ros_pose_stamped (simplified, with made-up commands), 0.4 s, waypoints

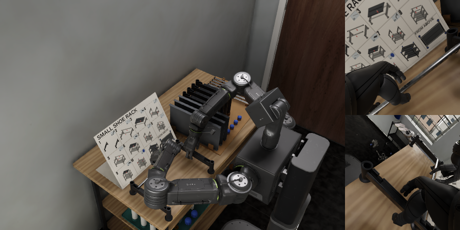R 411 -20 61, 1 -27 -96, 1 96 -27, 49, tips 9 7 103, 17 70 106, 4 67 104, -8 34 55, -18 33 50. L 497 146 69, -10 -4 -99, -99 2 10, 31, tips 9 -18 104, 18 -61 105, 4 -62 105, -8 -34 56, -18 -33 51. Base. Camera -214 1020 1407, 44 -60 -67, -81 -59 0
right_pose: {position: {x: 0.4109, y: -0.0201, z: 0.0613}, orientation: {x: 0.004, y: 0.991, z: -0.136, w: 0.003}}
right_gripper: {position: 0.0486}
right_thumb: {thumb_x: 0.0094, thumb_y: 0.0071, thumb_z: 0.1030}
right_index: {index_x: 0.0170, index_y: 0.0699, index_z: 0.1060}
right_middle: {middle_x: 0.0039, middle_y: 0.0667, middle_z: 0.1037}
right_ring: {ring_x: -0.0082, ring_y: 0.0337, ring_z: 0.0553}
right_little: {little_x: -0.0182, little_y: 0.0330, little_z: 0.0502}
left_pose: {position: {x: 0.4971, y: 0.1463, z: 0.0687}, orientation: {x: 0.699, y: -0.713, z: -0.023, w: 0.051}}
left_gripper: {position: 0.0313}
left_thumb: {thumb_x: 0.0088, thumb_y: -0.0177, thumb_z: 0.1040}
left_index: {index_x: 0.0178, index_y: -0.0615, index_z: 0.1052}
left_middle: {middle_x: 0.0036, middle_y: -0.0617, middle_z: 0.1047}
left_ring: {ring_x: -0.0083, ring_y: -0.0342, ring_z: 0.0558}
left_little: {little_x: -0.0181, little_y: -0.0325, little_z: 0.0506}
base: {forward: 0.0000, left: 0.0000, turn_left: 0.000}

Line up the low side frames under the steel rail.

right_pose: {position: {x: 0.4107, y: -0.0201, z: 0.0610}, orientation: {x: 0.004, y: 0.990, z: -0.137, w: 0.006}}
right_gripper: {position: 0.0435}
right_thumb: {thumb_x: 0.0088, thumb_y: 0.0118, thumb_z: 0.1043}
right_index: {index_x: 0.0176, index_y: 0.0682, index_z: 0.1054}
right_middle: {middle_x: 0.0034, middle_y: 0.0687, middle_z: 0.1046}
right_ring: {ring_x: -0.0082, ring_y: 0.0337, ring_z: 0.0552}
right_little: {little_x: -0.0179, little_y: 0.0331, little_z: 0.0507}
left_pose: {position: {x: 0.4971, y: 0.1459, z: 0.0688}, orientation: {x: 0.696, y: -0.716, z: -0.026, w: 0.047}}
left_gripper: {position: 0.0314}
left_thumb: {thumb_x: 0.0085, thumb_y: -0.0173, thumb_z: 0.1040}
left_index: {index_x: 0.0178, index_y: -0.0624, index_z: 0.1044}
left_middle: {middle_x: 0.0035, middle_y: -0.0622, middle_z: 0.1048}
left_ring: {ring_x: -0.0084, ring_y: -0.0343, ring_z: 0.0559}
left_little: {little_x: -0.0177, little_y: -0.0330, little_z: 0.0502}
base: {forward: -0.0001, left: 0.0003, turn_left: 0.000}
